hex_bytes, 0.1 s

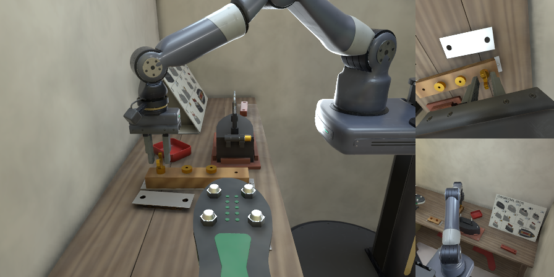R -129 336 659, 0 100 0, -100 0 6, 28. Base. Camera 412, -1 40 92, 100 4 0

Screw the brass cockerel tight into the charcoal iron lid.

80480581E800800800BE1800800800
